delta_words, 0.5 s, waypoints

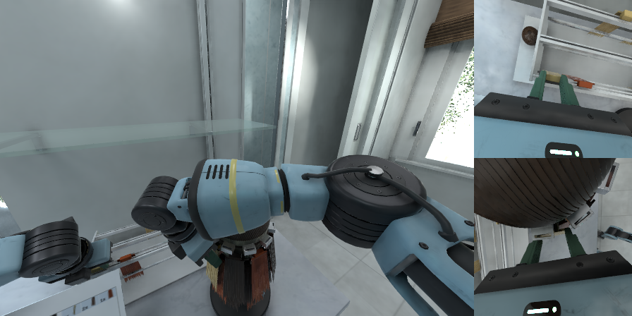R -66 358 288, 32 91 26, 63 0 -77, 45. L -391 436 309, -24 87 44, 88 1 47, 27. Base. Camera 597, 0 34 94, 100 0 0

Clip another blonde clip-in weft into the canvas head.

R down 10 near 1 close 12 L right 0 close 13 B500500500
